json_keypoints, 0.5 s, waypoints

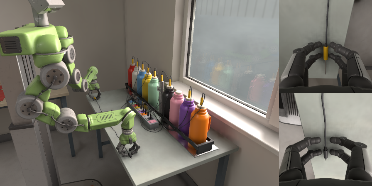R 392 -143 -1, 0 0 -100, 98 18 0, 20, tips 19 -18 131, 18 18 131, -18 18 131, -18 -18 131. L 242 662 16, 0 0 -100, -98 -19 0, 20, tips 19 18 146, 18 -18 146, -18 -19 146, -18 19 147. Base. Camera 234 -1089 791, 22 89 -39, 97 -24 -1
{"right": {"points": [392.2, -142.5, 119.1, 372.3, -146.0, -0.8, 411.3, -139.0, -1.0], "thumb": [18.7, -17.7, 130.8], "index": [18.4, 17.9, 130.6], "middle": [-18.4, 18.0, 130.7], "ring": [-18.4, -17.9, 130.6]}, "left": {"points": [241.9, 662.6, 135.8, 222.8, 658.6, 15.7, 261.9, 666.2, 15.8], "thumb": [18.5, 18.0, 146.2], "index": [18.4, -17.8, 146.4], "middle": [-18.4, -18.7, 146.2], "ring": [-18.4, 18.6, 146.6]}, "base": [0.0, 0.0, 0.000]}

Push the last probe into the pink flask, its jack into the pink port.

{"right": {"points": [391.6, -142.6, 116.2, 376.3, -145.2, -3.8, 406.4, -139.8, -3.8], "thumb": [18.7, -13.4, 130.5], "index": [18.4, 12.7, 130.4], "middle": [-18.4, 12.7, 130.4], "ring": [-18.4, -12.6, 130.4]}, "left": {"points": [241.7, 662.5, 132.6, 226.4, 659.4, 12.5, 258.0, 665.5, 12.6], "thumb": [18.5, 14.0, 146.2], "index": [18.4, -13.7, 146.3], "middle": [-18.4, -14.7, 146.2], "ring": [-18.4, 14.3, 146.2]}, "base": [0.0, -0.1, 0.000]}
